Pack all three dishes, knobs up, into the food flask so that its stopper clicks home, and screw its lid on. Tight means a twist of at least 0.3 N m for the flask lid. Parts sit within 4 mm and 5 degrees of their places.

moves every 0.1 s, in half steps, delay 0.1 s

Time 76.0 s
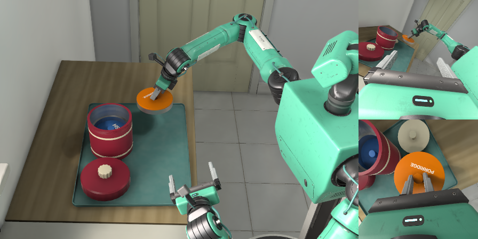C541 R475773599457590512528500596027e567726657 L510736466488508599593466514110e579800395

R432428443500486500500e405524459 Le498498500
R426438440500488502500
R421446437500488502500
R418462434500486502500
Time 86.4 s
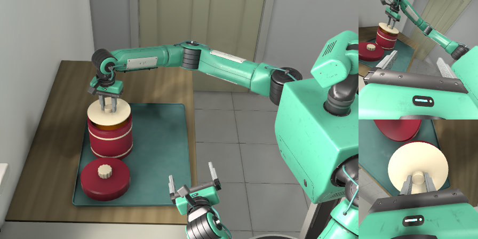C541 R436770568500600500402500522033e514735617 L510736466488508599593466514110e579799395

hold
hold
hold
R502500498
R502506500
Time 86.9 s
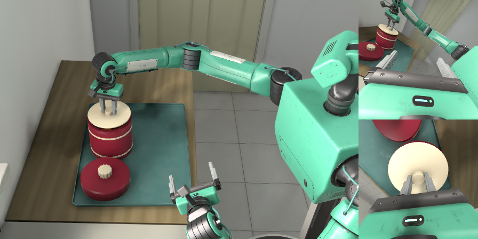C541 R436772567500600500402500522033e514737617 L510736465488508599593466514110e579799395

R504512499
R504514499
R504518499
R502522500
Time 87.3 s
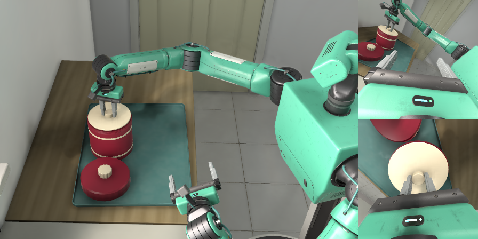C541 R436775567500600500402500522033e514738618 L510736466488508599593466514110e579799395

R504528499
R502538500
R502544500
R502550500
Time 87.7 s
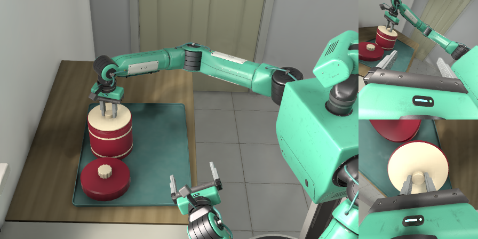C541 R436775567499600499402499522033e514738618 L510736465488507599593466514110e579799395

hold
hold
hold
hold
R504532499
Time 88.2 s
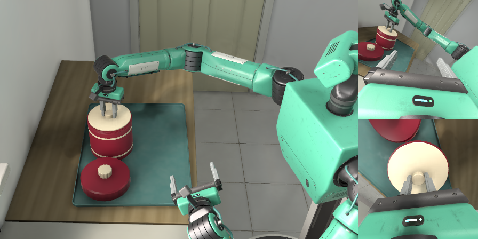C541 R436776567498600499402498522033e514738618 L510736465488507599593466514110e579799395

R504514499
R504504499
R504494499
hold
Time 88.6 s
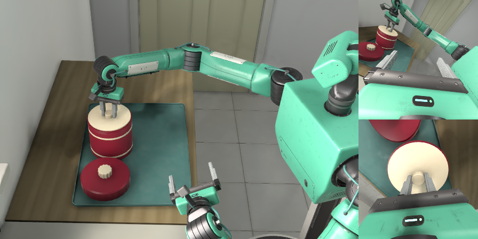C541 R436776567499600500402499522033e514738618 L509736465488508599593465514110e579800395

hold
R503494497
hold
hold
hold
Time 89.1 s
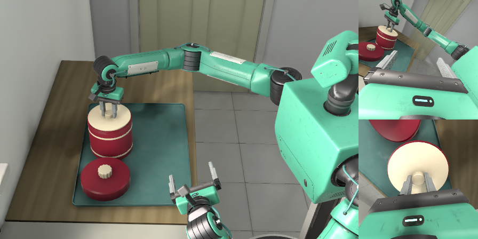C541 R436776567499600500402499522033e514738618 L510736466488508599593466514110e579799395

R503496497500500498533
hold
R504498499
hold
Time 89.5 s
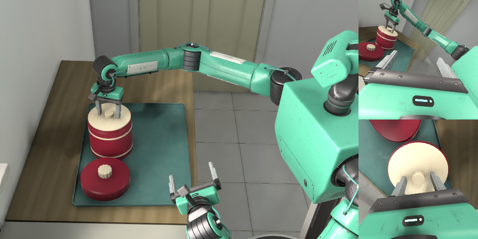C541 R436775567499600500402499522066e514738618 L510736465488508599593466514110e579799395

R503498497500498500505
R504490491500490500500
R504480479500482500500
R501476459500474500500
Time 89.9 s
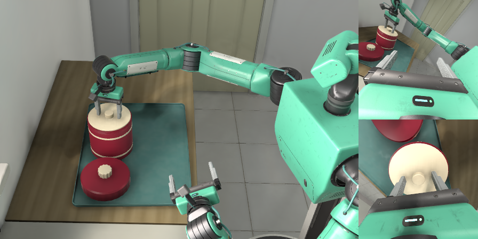C541 R436774566500600500402500518071e514738617 L510736466488508599593466514110e579799395

R502478442500468500500
R503484430500464500500
R501488422500464500500
R501496418500464500500
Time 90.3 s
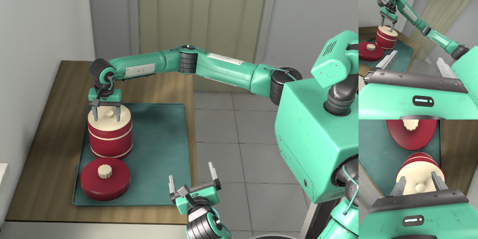C541 R436771554500600500400500494071e510736611 L510736465488508599593466514110e579799395

R503504418500464500500
R503514420500466500500
R501520422500466500500
R503532428500466500500
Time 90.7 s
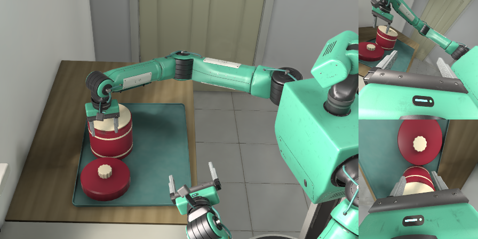C541 R436772537500600500405500469071e505737601 L510736465488508599593466514110e579799395

R502544436500466500500
R503556446500464500500
R503562456500464500500
R502564471500466500500
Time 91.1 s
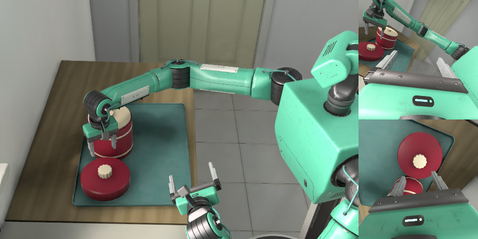C541 R436783524500600500416501445071e501740592 L510736465488508599593466514110e579799395

R502562483498466500500
R502548491498470502500
R503532497500476502500
R504514499500486500500
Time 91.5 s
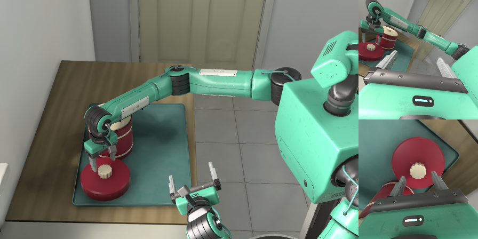C541 R436795521500600500431500428071e501745589 L510736465488508599593466514110e579799395

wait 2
R502498500
R502500500
R504514499
R504528499500500500495
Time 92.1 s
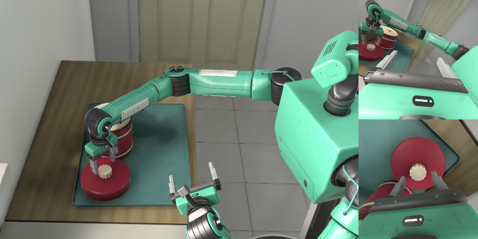C541 R436796521500600500434500425071e501746589 L510736465488508599593466514110e579799395

R504534499
R502532500500500502489
R504524499
R504512499
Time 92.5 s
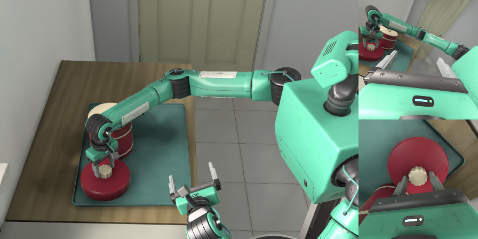C541 R436803520500600500434500425059e502749588 L510736465488508599593466514110e579799395

R502504500500500500500
hold
hold
R502496500500500500460
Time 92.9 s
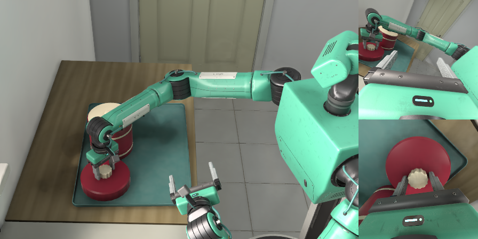C541 R436805520500600500434500425059e502750588 L510736465488508599593466514110e579799395

R502496500500500500460
R502496500500500500460
R504496499500500500490
R504496499500500500490
R502496502500500500490
hold
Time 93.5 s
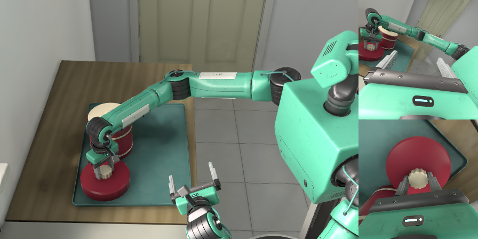C541 R436805520500600500434500425050e502750588 L510736465488508599593466514110e579799395

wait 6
R504496499
hold
hold
hold
R502476500
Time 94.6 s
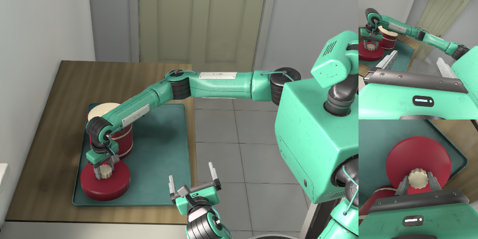C541 R436805520500600500434500425050e502750588 L510736465488508599593466514110e579799395

R502452498
R503418495500492502500
R505398493500482500500
R502384491498474500500
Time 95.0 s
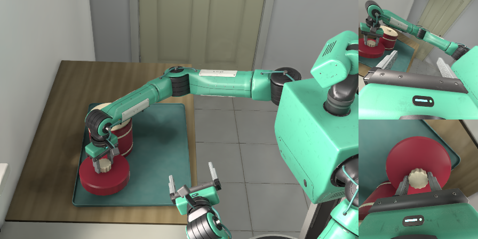C541 R436794520500600500437500422050e501746588 L510736465488508599593466514110e579799395

R502386491500470500500
R502384498500468500500
R501384506500468500500
R503390524500468500500
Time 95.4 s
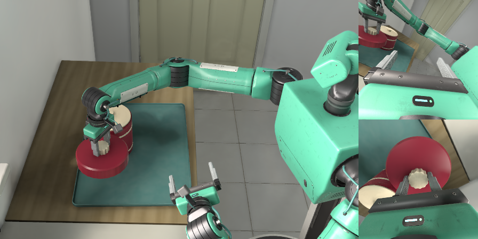C541 R436770519500600500456500410050e500735587 L510736465488508599593466514110e579799395

R504396546500468500500e506434519
R504414573500468500500e512432538
R503438591500468500500e519446551
R504464603500468498500e528474562
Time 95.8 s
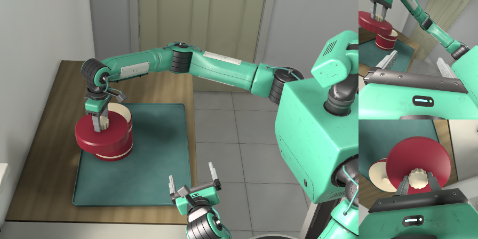C541 R436751531500600500478500402050e501722592 L510736465488507599593466514110e579799395

R503484610500468498500
R504506612500468500500
R505522607500468500500
R506540595500472500500
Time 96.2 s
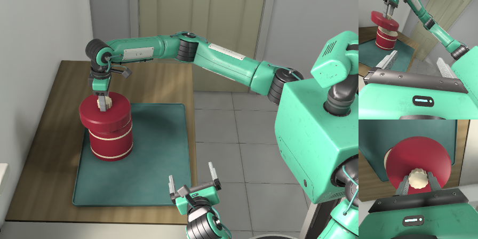C541 R436750554500600500502500400050e508720607 L510736465488508599593466514110e579800395

R505550579500478500500
R504548546502488502500
R504538520
R504520501500498500500
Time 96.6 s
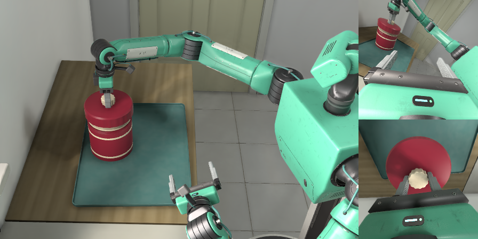C541 R436760568500600500515500401050e514724617 L510736466488508599593466514110e579800395

hold
hold
R504496499
R503498497500498500500
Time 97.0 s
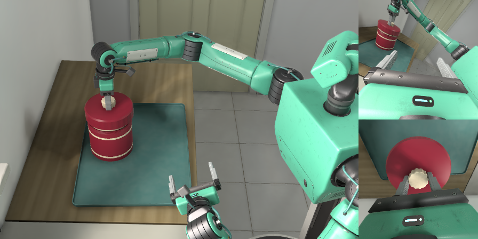C541 R436762568500600500516500401050e514726618 L510736465488508599593466514110e579800395

R502500498500486500500
R502504498500474500500
R504512499500472502500
R504516499500478502500
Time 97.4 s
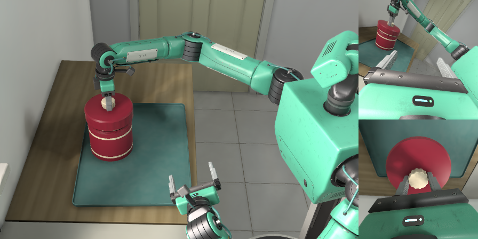C541 R436763568500600500528500404050e514726618 L510736465488508599593466514110e579800395

R504514499500488500500
R503510497
hold
R502504500500500500500
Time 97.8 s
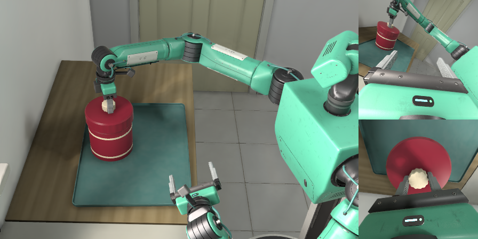C541 R436766568500600501535501406051e514727618 L510736465488508599593466514110e579799395

hold
hold
R504502501498530500500
R504502501498562500500
R502502502498588500500
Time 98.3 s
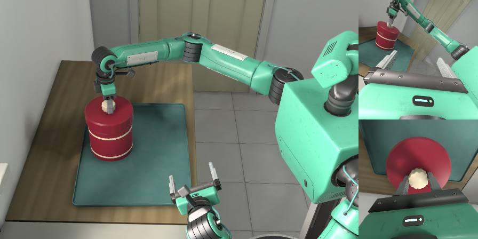C541 R436766568500600501529501404050e514727618 L510736465488508599593466514110e579800395

R502502502498604500500
R504502501498612500500e497498497
R502502502498614500500
R502502502498614502500
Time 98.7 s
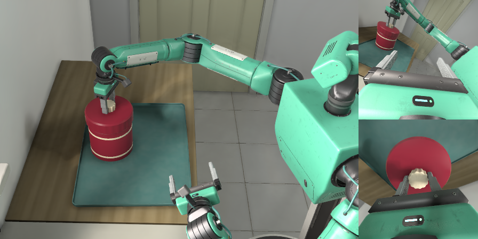C541 R436766568500600501460501408050e514727618 L510736465488508599593466514110e579800395

R502502502500612502500
R502502502500614502500
R502502502500614502500
R502502502500612502500
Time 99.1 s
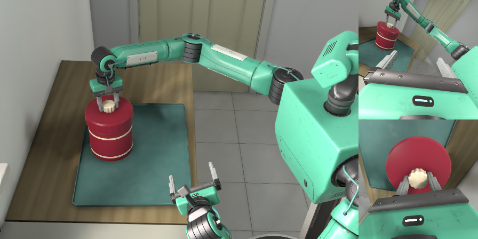C541 R436766568501600500406501467050e514728618 L510736465488508599593466514110e579800395

R502502502500612502500
R502502502502614502500
R502502502502614502500e499496496
R502502502502614502500
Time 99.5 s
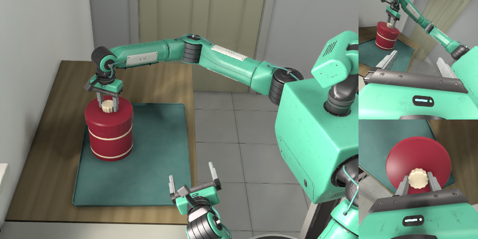C541 R436766568501600499411501546050e514729618 L510736465488508599593466514110e579800395

R502502502502614502500
R502502502502612502500
R502502502502612502500
R502502502504614499500
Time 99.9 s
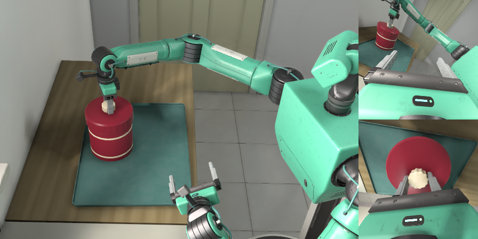C541 R436766568500600499472501596050e514728619 L510736465488508599593466514110e579799395

R502502502504614499500
R502502502504612499500
R502502502504614499500
R504502501504614499500
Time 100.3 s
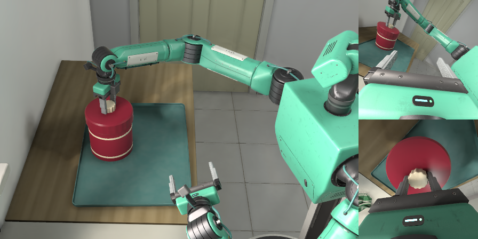C541 R436767568499600499550501586050e514729619 L510736465488508599593466514110e579799395

R504502501503612497500e494498493
R504502501502612498500
R504502501502614498500
R504502501502612498500
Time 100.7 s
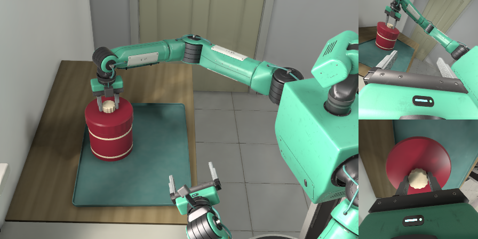C541 R436767568499600499598502522050e514729619 L510736465488508599593466514110e579799395

R504502501502610498500
R504502501500598498500
R504502501500578498500
R504500501500546498500
